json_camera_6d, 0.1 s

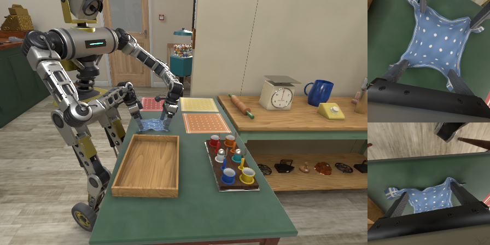R -239 -3 1107, 26 82 52, -25 -46 85, 105. L -111 -1 1129, -34 87 36, -28 -46 84, 102. Base. Camera 543, 4 -89 -46
{"right": {"position": [-0.239, -0.003, 1.107], "rotation": [-0.933, 0.350, -0.082, -0.248, -0.461, 0.852], "gripper": 0.105}, "left": {"position": [-0.111, -0.001, 1.129], "rotation": [-0.899, -0.184, -0.397, -0.279, -0.456, 0.845], "gripper": 0.102}, "base": [0.000, 0.000, 0.000]}

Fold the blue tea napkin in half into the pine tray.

{"right": {"position": [-0.235, 0.001, 1.111], "rotation": [-0.935, 0.346, -0.083, -0.246, -0.460, 0.853], "gripper": 0.105}, "left": {"position": [-0.113, 0.004, 1.133], "rotation": [-0.898, -0.184, -0.399, -0.279, -0.464, 0.841], "gripper": 0.100}, "base": [0.000, 0.000, 0.000]}
